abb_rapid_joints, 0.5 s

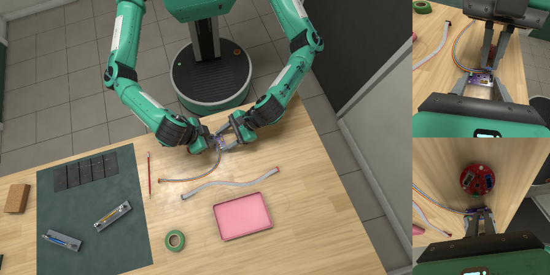R joints 76 19 -55 63 -90 94 121, 732 -73 839, -9 50 -86, -99 -17 0, 14. L joints 68 18 -56 71 91 -66 140, 736 -35 817, 13 -76 -64, -99 -16 0, 59. Torso joints 434. Camera 1014 -59 1607, -36 -4 -93, 17 98 -10
T_ROB_R: MoveAbsJ [75.8,18.9,-55.3,62.5,-89.6,94.2,120.8], vmax, fine, tool0;
T_ROB_R: g_MoveTo 13.6;
T_ROB_L: MoveAbsJ [67.8,17.5,-56.2,71.3,91.0,-66.0,139.9], vmax, fine, tool0;
T_ROB_L: g_MoveTo 58.9;
Set_torso [433.7];

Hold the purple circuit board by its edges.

T_ROB_R: MoveAbsJ [76.0,20.3,-54.6,62.4,-91.0,95.4,119.4], vmax, fine, tool0;
T_ROB_R: g_MoveTo 0.0;
T_ROB_L: MoveAbsJ [67.8,17.6,-56.3,71.6,90.8,-65.8,140.2], vmax, fine, tool0;
T_ROB_L: g_MoveTo 48.9;
